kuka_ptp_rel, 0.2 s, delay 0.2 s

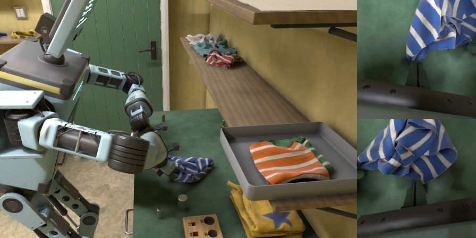R joints 109 29 -122 108 -134 45 65, 491 -77 815, 39 26 -88, 60 -80 2, 2. L joints 88 29 -99 113 -145 75 75, 459 64 816, 46 -11 -88, -31 -95 -4, 2. Torso joints 451. Base. Camera 413 -1032 1600, 10 88 -47, 99 -11 0

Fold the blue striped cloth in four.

R: PTP_REL {A1 0.07, A2 0.15, A3 0.04, A4 0.31, A5 -0.04, A6 0.17, A7 0.06}
R: GRIP(0.8)
L: PTP_REL {A1 0.00, A2 -0.01, A3 0.02, A4 0.12, A5 0.00, A6 0.11, A7 0.07}
